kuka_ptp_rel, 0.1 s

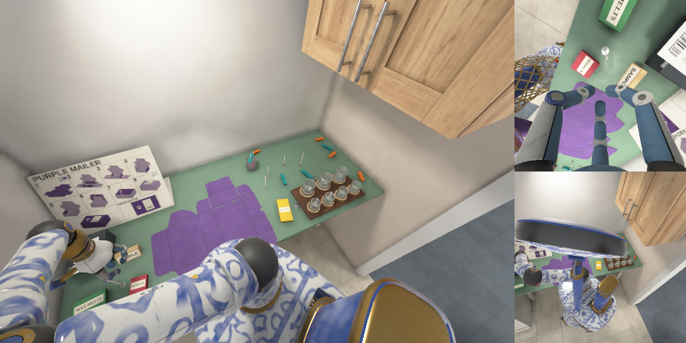R joints -75 56 -66 105 59 62 15, 455 226 917, -1 -1 -100, 87 -49 0, 20, tips 0 -18 147, 15 9 146, -16 9 147. Torso joints 571. Base. Head -54 50. Camera -15 89 1591, 38 -52 -77, -81 -59 0

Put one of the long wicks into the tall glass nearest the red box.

PTP_REL {A1 -0.13, A2 0.76, A3 0.17, A4 -2.22, A5 -0.11, A6 0.94, A7 1.98}
